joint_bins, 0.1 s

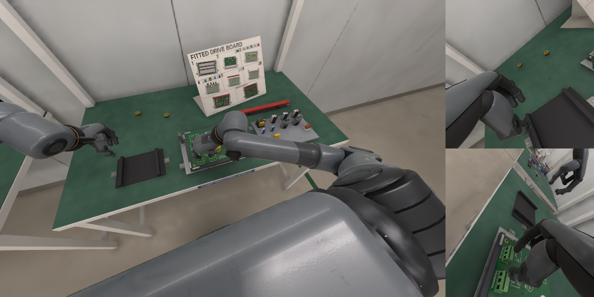R joints 16 54 -42 135 46 -59 -11, 440 -70 55, 19 -3 -98, 29 96 3, 15, tips 17 24 123, 25 67 125, 6 43 74, -13 40 66. L joints 67 91 -71 117 -113 51 -129, 528 230 149, 0 0 -100, -100 6 0, 35, tips 17 -21 124, 26 -72 125, 6 -72 125, -13 -40 66. Torso joints 648. Base. Head -21 56. Camera 117 -25 578, 52 -20 -83, -36 -93 0

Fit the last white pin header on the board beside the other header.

118 142 140 131 142 135 118 29 128 123 130 129 135 131 128 128 129 128 128 129 128 128 128 127 128 127 128 92 128 128 128 128 128 128 128 128 128 128 128 128 128 128 128 128 128 128
